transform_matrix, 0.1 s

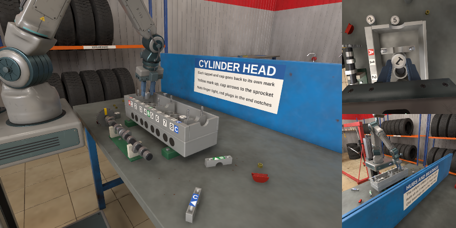R 481 25 948, -1 30 -95, 100 0 0, 32. Base. Camera 84 -740 1156, 53 78 -34, 82 -57 -1
matrix: -0.002 1.000 -0.005 0.481 0.953 0.003 0.302 0.025 0.302 -0.004 -0.953 0.948; gripper: 0.032
base: 0.000 0.000 0.000

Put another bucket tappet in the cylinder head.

matrix: -0.002 1.000 -0.004 0.481 0.953 0.003 0.302 0.025 0.302 -0.004 -0.953 0.929; gripper: 0.000
